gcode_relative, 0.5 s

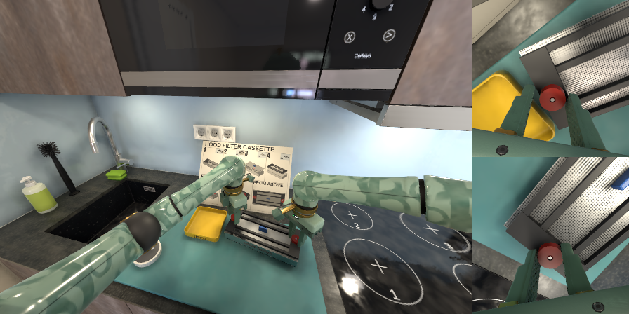R 516 -86 75, -1 -2 -100, 70 71 -2, 26. L 555 134 75, 0 -1 -100, -74 -67 1, 38. Base. Camera 141 22 538, 87 22 -45, 24 -97 0

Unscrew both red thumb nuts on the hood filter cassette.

T1 G91 G1 X-0.3 Y0.5 Z0.0 A0.1 B0.5 C17.0 S14.3
T2 G91 G1 X-0.5 Y0.1 Z0.2 A-0.1 B0.1 C17.0 S14.3
